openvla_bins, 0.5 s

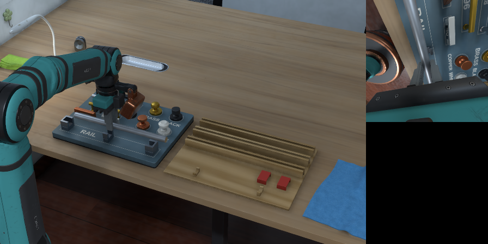R -219 6 1883, 3 82 58, 43 -53 73, 18. Camera 1935, -2 -81 -58

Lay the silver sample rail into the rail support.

106 126 141 128 128 128 1
